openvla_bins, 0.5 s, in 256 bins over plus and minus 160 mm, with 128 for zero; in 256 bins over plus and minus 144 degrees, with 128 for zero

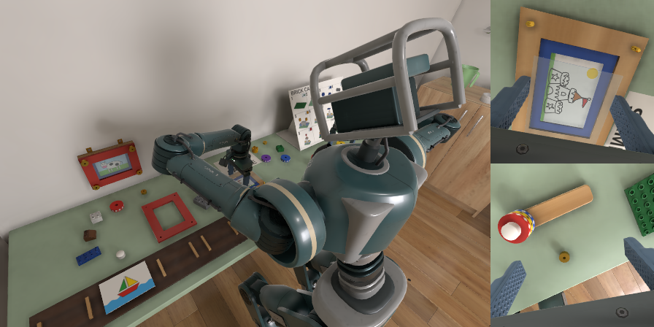R 421 -88 1067, -5 77 63, 95 -16 27, 110. L -30 63 978, -6 78 63, -59 -53 60, 90. Base. Camera 726, 5 -77 -64

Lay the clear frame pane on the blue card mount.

128 128 128 128 128 128 255 125 133 129 128 128 128 203 128 128 128
